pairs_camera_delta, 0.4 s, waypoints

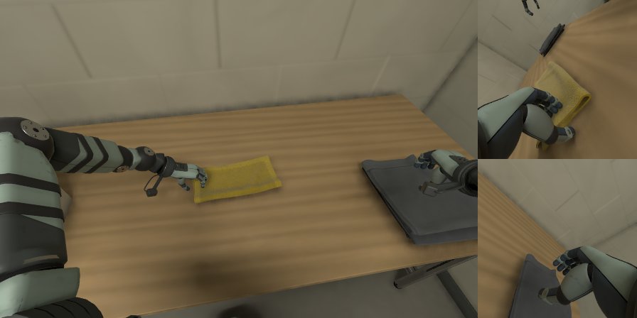R 430 39 530, 7 46 89, 24 -87 43, 45, tips 12 10 105, 18 68 105, 3 68 105, -11 69 102. L -149 92 765, 14 62 77, -96 26 -4, 38, tips 12 -14 105, 18 -64 106, 3 -65 105, -11 -66 102. Base. Head 14 49. Camera 653, 0 -66 -75

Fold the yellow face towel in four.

R: position x=+0 y=+0 z=+1 grip=+1 thumb thumb_x=+0 thumb_y=+0 thumb_z=+0 index index_x=+0 index_y=-1 index_z=+0 middle middle_x=+0 middle_y=-1 middle_z=+0 ring ring_x=+0 ring_y=-1 ring_z=+0 | L: position x=+0 y=+3 z=+2 rotation rx=+0.0 ry=-0.3 rz=-0.2 grip=-1 thumb thumb_x=+1 thumb_y=+1 thumb_z=+0 index index_x=+0 index_y=+0 index_z=+0 middle middle_x=+0 middle_y=+0 middle_z=+0 ring ring_x=+0 ring_y=+0 ring_z=+0 | base forward=+0 left=+0 turn_left=+0.0
